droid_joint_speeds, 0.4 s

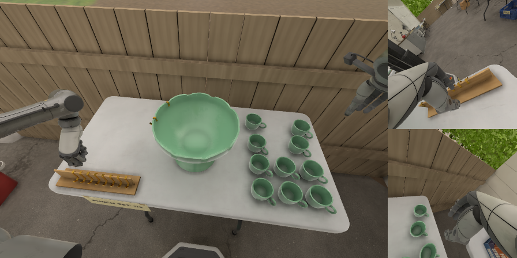R joints 66 86 -59 108 -119 88 -90, 583 -433 348, 2 2 -100, 63 -78 0, 34, tips 14 25 134, 25 76 136, 6 76 136, -11 77 131. L joints 27 74 -42 106 96 -102 -139, 429 487 121, 8 -2 -100, 99 14 8, 16, tips 15 -28 135, 16 -74 135, 7 -47 80, -11 -43 71. Torso joints 774. Base. Head 7 50. Camera 131 9 727, 63 8 -77, 12 -99 0

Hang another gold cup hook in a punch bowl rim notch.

[0.00, 0.00, 0.00, 0.00, 0.00, 0.00, 0.00, 0.67, 0.000, 0.000, 0.000, 0.000, 0.000, 0.000, 0.000, 0.000, 0.000, 0.000, 0.000, 0.000, -0.16, 0.11, -0.09, 0.04, -0.15, -0.01, -0.34, 0.85, 0.000, 0.000, 0.000, 0.000, 0.000, 0.000, 0.000, 0.000, 0.000, 0.000, 0.000, 0.000, 0.000, 0.000, 0.000, 0.000, 0.00, 0.00]
